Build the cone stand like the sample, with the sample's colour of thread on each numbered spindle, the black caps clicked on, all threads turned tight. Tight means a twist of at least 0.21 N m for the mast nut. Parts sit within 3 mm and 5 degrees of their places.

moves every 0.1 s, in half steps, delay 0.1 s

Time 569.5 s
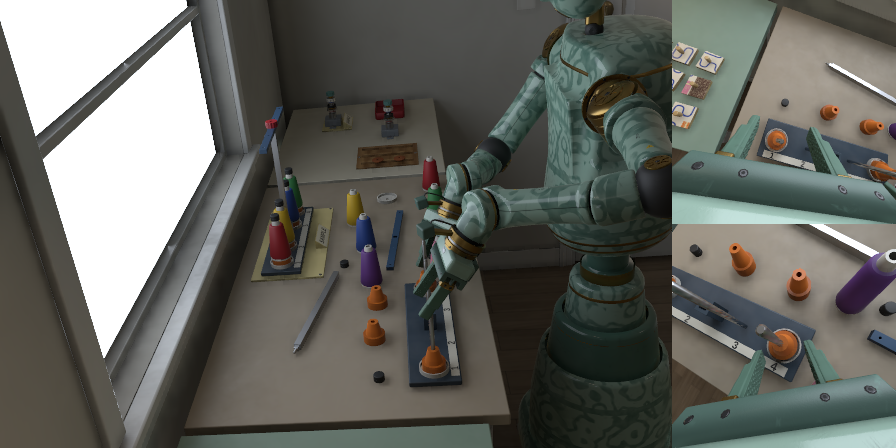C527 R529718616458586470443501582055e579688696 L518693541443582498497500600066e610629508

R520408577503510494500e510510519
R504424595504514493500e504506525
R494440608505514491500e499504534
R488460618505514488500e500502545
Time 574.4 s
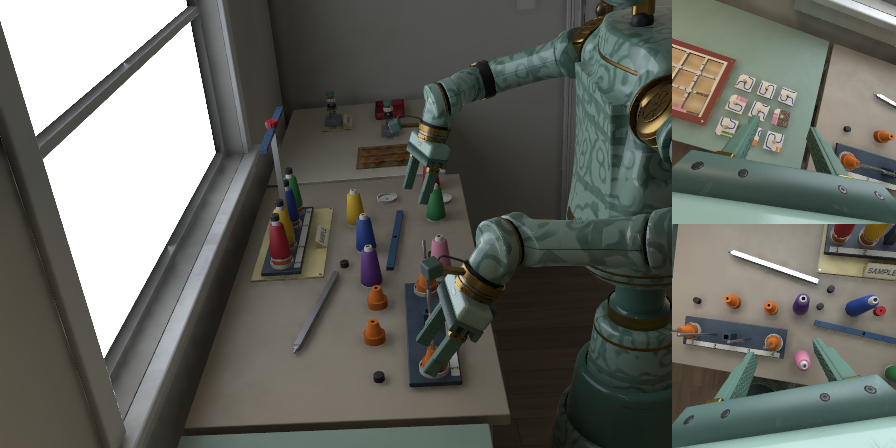C527 R523677623467594490471500596078e573637693 L514676479443582498496500600066e608614446

hold
hold
hold
hold
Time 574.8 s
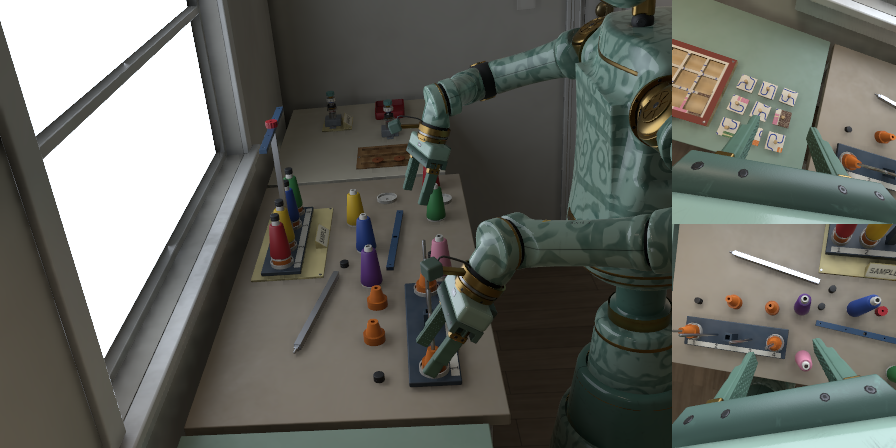C527 R523677623467594490471500596078e573637692 L514676479443582498496500600066e608614446

R507506528500506500500
R515514564501514501500
R522522595501520501500
R527526610501524501500
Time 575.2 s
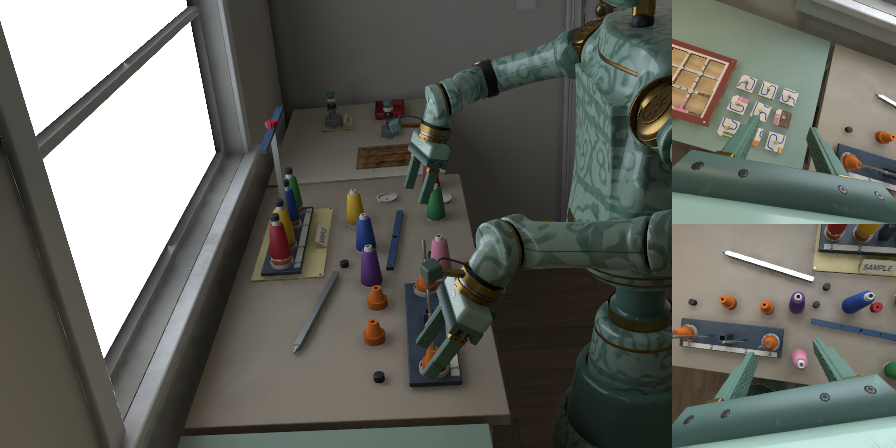C527 R524678629466594492475499597078e577637696 L514676478443582498496500600066e608614446

R529528620503528503500
R529528623503530505500
R528528625503530505500
R528528622502528504500
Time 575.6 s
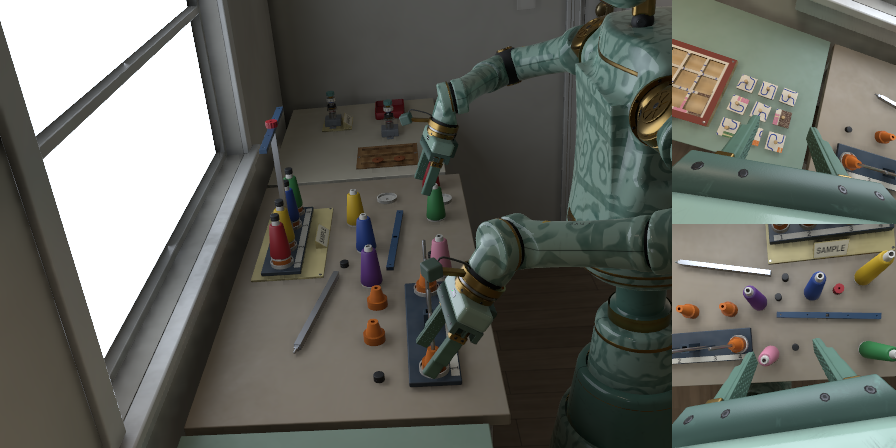C527 R530684653463593500494498600078e594634710 L514676478443582498496500600066e608614446

R528526622502528504500
R529528623503528505500
R529528623502528507500
R528528622502528507500
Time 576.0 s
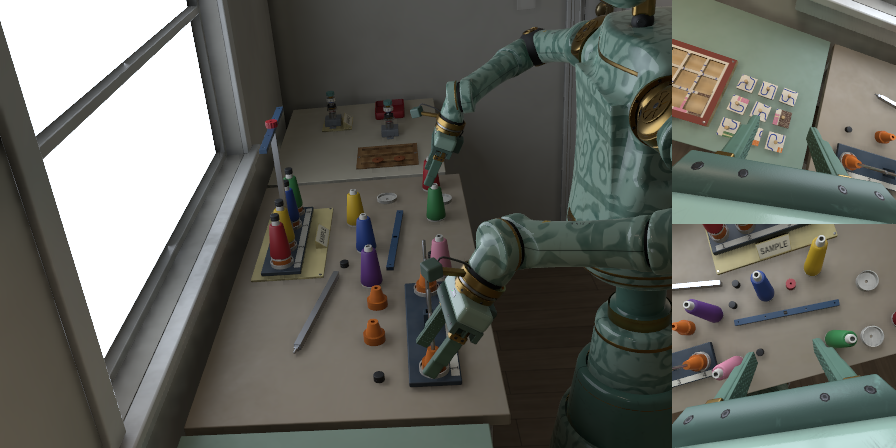C527 R536690679461591509515496599078e612625719 L514676478443582498496500600066e608614446

R529526623502528507500
R529526623500528508500
R529526623500528508500
R529528623502526510500
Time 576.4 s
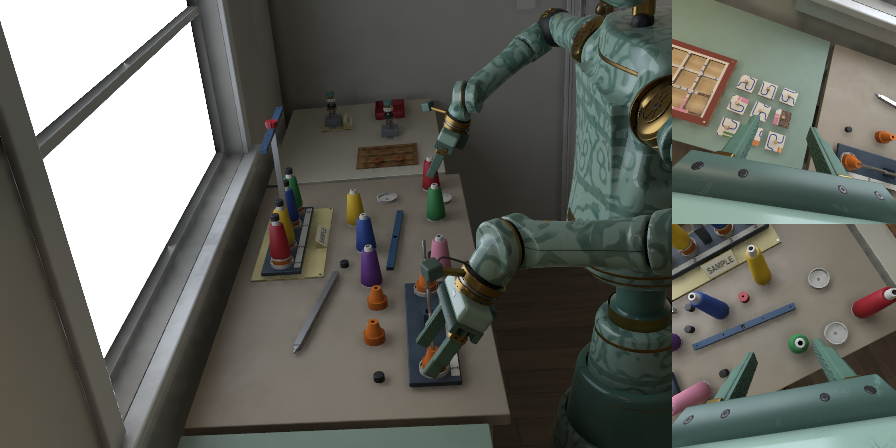C527 R542696704458589518535497594078e624616722 L514676478443582498496500600066e608614446

R529540617502526510500
R526552606502526510500
R518578570500516506500
R507596534
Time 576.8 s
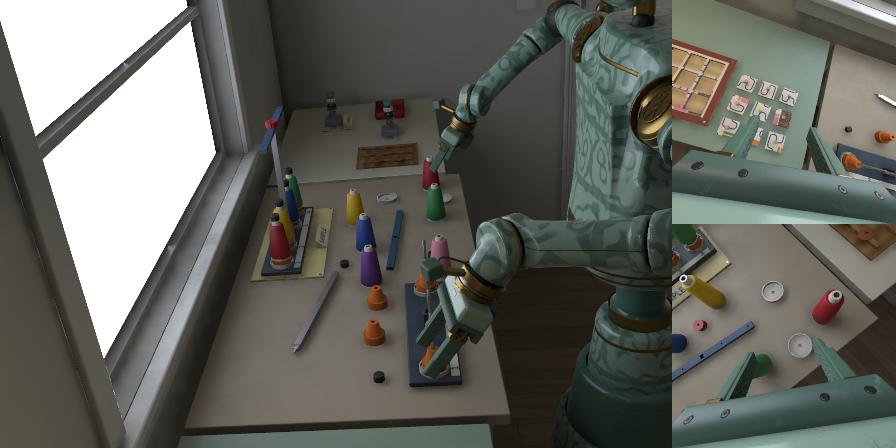C527 R548704729457586527552500586078e628612722 L514676478443582498496500600066e608614446

R503588508
R501562499
R498534496
hold
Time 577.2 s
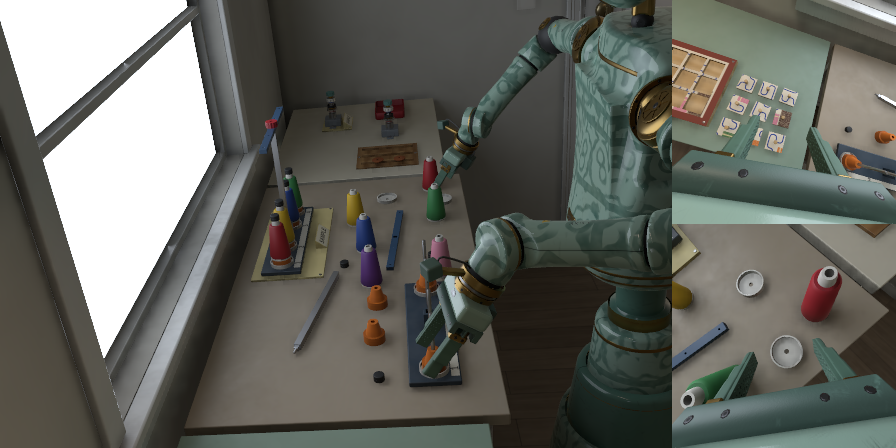C527 R549721733457586527554500584078e624622721 L514676478443582498496500600066e608614446

hold
hold
hold
R495520503
R490542505
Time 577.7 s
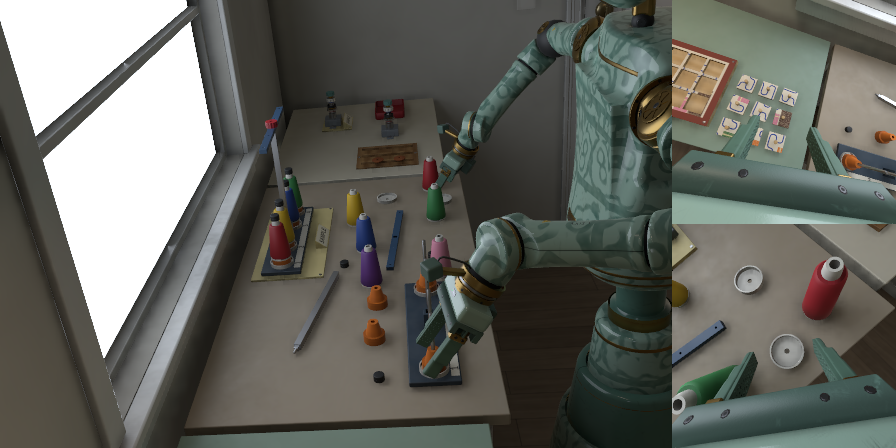C527 R549722733457586528554500584078e623624721 L514676478443582498496500600066e608614446

R493548505
R496538502
R500520500
hold
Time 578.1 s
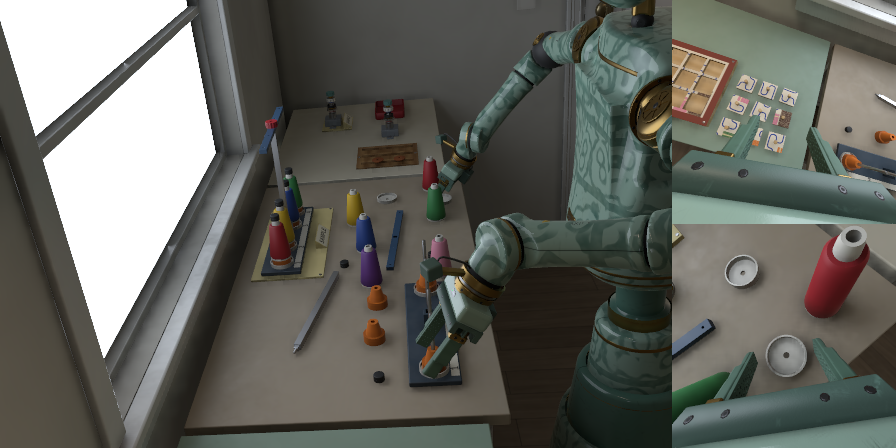C527 R547731734457586527554500584078e620630719 L514676478443582498496500600066e608614446

hold
R500500500
R500500500500502500474
hold
hold
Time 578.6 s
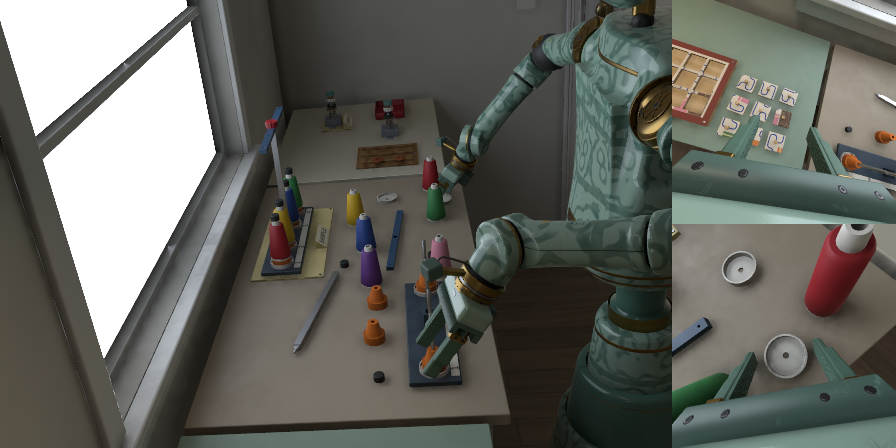C527 R547732734457586528554500584078e620631718 L514676478443582498496500600066e608614446

hold
hold
hold
R501468501
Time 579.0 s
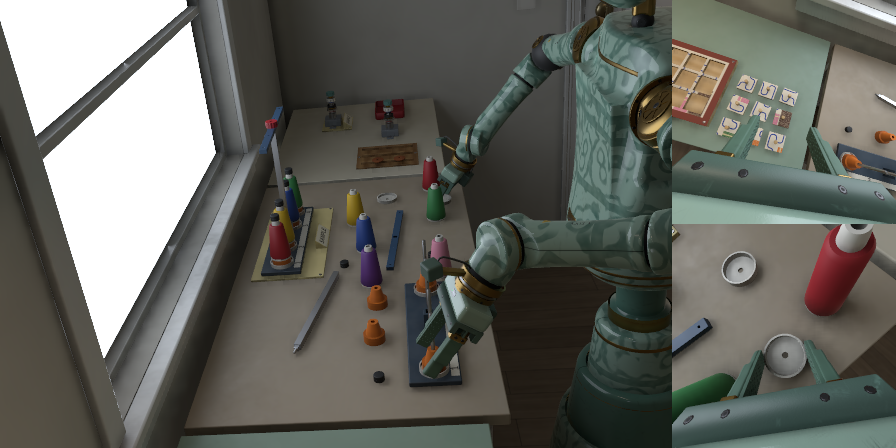C527 R547732734457586528555500584056e620631718 L514676478443582498496500600066e608614446

R500432500
R501400496
R499384486500498500500
R497380465500490497500
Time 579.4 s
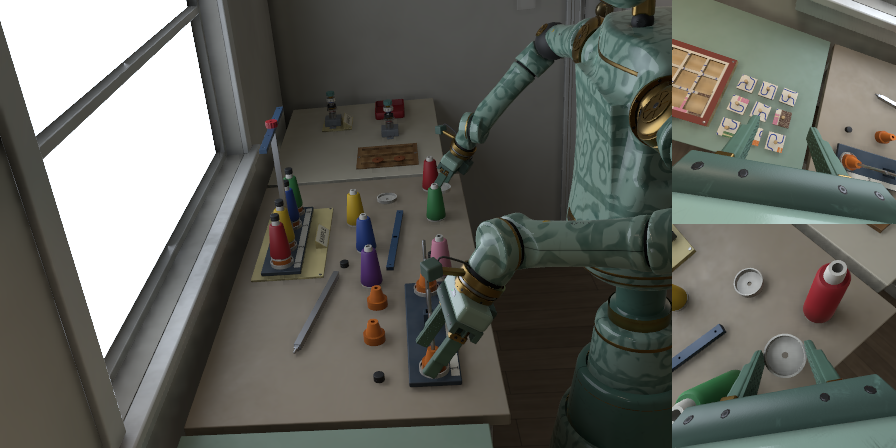C527 R547720734457586528555500584056e623623721 L514676478443582498496500600066e608614446

R494390441500482494500
R491406417498478493500
R489424396498474493500
R487448380498468493500
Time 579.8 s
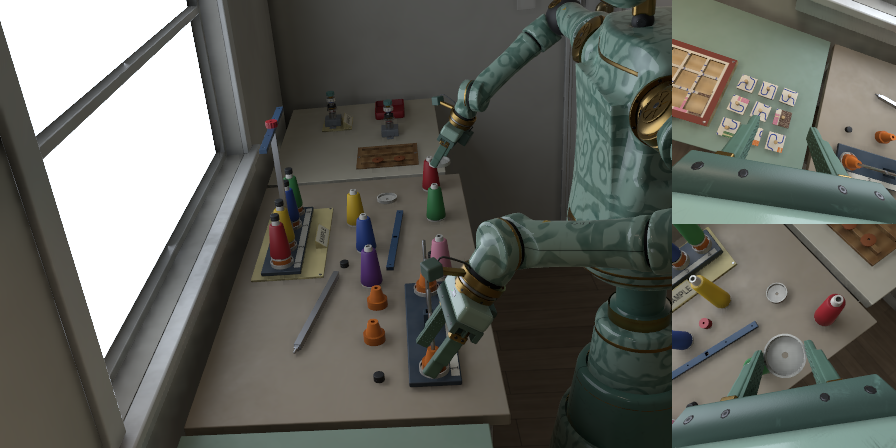C527 R546697722457587524546499589056e629610722 L514676478443582498496500600066e608614446

R486466372498462493500
R484484365498460493500
R486496366498462493500
R487500365497462495500
